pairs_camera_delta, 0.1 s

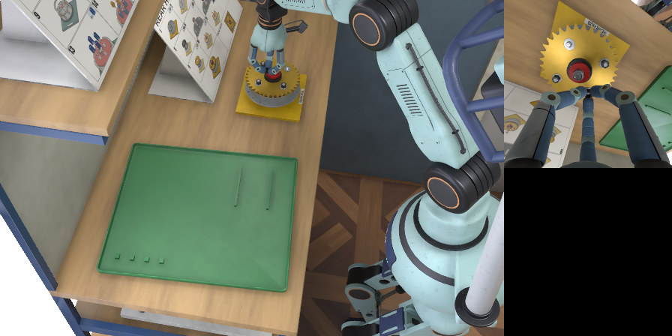R 42 -268 1591, -1 60 80, -23 78 -59, 8, tips 0 -11 146, 11 6 146, -11 7 146. Base. Camera 1255, 1 -59 -81

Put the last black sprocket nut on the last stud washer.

position x=+37 y=-26 z=+20 rotation rx=+0.6 ry=-10.8 rz=-15.2 grip=-8 thumb thumb_x=+0 thumb_y=+8 thumb_z=-4 index index_x=-10 index_y=-6 index_z=-5 middle middle_x=+11 middle_y=-7 middle_z=-6 | base forward=+0 left=+0 turn_left=+0.0
